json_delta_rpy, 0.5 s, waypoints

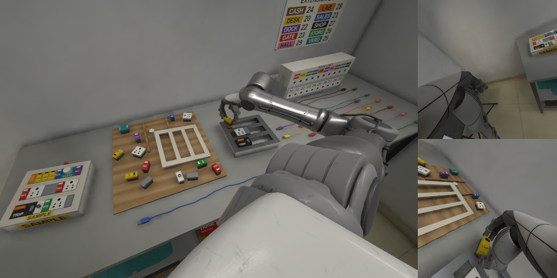R 420 -633 113, 0 0 -100, 99 -17 0, 41, tips 14 22 134, 26 79 135, 7 79 135, -12 47 60. L 406 561 310, 0 0 -100, -100 0 0, 104, tips 9 10 133, 25 -112 135, 6 -113 135, -11 -113 131. Base. Head -52 46. Camera 101 -65 643, 42 -55 -72, -79 -61 0

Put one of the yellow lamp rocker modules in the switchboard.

{"right": {"position": {"x": -4.1, "y": -40.1, "z": -9.1}, "rotation": {"roll": -0.3, "pitch": -0.3, "yaw": -20.8}, "grip": 0.25, "thumb": {"thumb_x": 0.0, "thumb_y": 11.0, "thumb_z": -1.9}, "index": {"index_x": -0.9, "index_y": -4.6, "index_z": -0.3}, "middle": {"middle_x": -0.7, "middle_y": -4.8, "middle_z": -1.1}, "ring": {"ring_x": 0.0, "ring_y": 0.1, "ring_z": 0.0}}, "left": {"position": {"x": -0.2, "y": 0.2, "z": 0.0}, "rotation": {"roll": 0.1, "pitch": 0.0, "yaw": 0.0}}, "head": {"pan": 0.1, "tilt": 0.0}}
